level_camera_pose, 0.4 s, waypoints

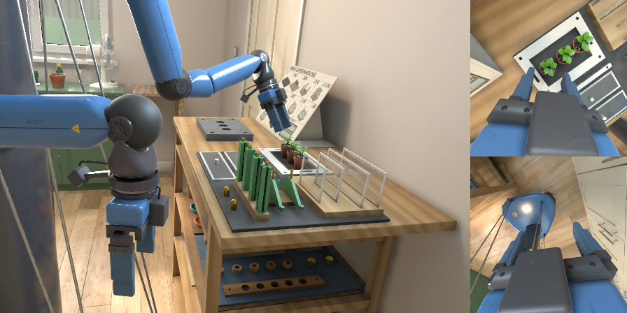R -125 348 466, 0 100 0, -5 0 -100, 94. L 177 282 1144, 43 87 -25, -51 0 -86, 56. Base. Camera 393, 3 33 94, 100 -8 0
R469587366500600500495500400094 L544570536543587475449500414056 B500500500

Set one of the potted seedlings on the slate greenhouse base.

R469587367 L548588533
